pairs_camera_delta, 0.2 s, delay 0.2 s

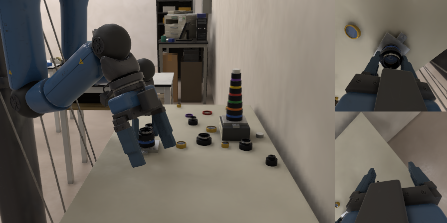R -27 76 673, 36 93 4, -56 25 -79, 94. L -76 76 1193, 1 95 30, -94 12 -33, 59. Base. Camera 480, -1 -95 -30

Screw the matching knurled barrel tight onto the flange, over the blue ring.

R: position x=+0 y=+0 z=+0 | L: position x=+0 y=+1 z=+0 rotation rx=+0.7 ry=+49.1 rz=+15.3 grip=-8 | base forward=+0 left=+0 turn_left=+0.0
